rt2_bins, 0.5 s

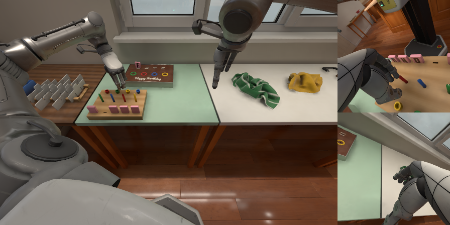R 559 54 247, 0 0 -100, 100 0 0, 104, tips 9 -10 133, 25 112 135, 7 113 135, -11 113 131. L 485 492 116, 0 0 -100, 36 93 0, 24, tips 15 -31 134, 26 -71 135, 7 -71 135, -11 -43 71. Base. Camera 126 37 486, 60 29 -74, 43 -90 0

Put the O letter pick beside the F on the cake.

0 128 128 128 128 128 128 0 128 128 128 128 128 128 128 128 128 128 128 128 90 114 124 129 128 57 197 128 128 128 128 128 128 128 128 128 128 128 128 128 128 128
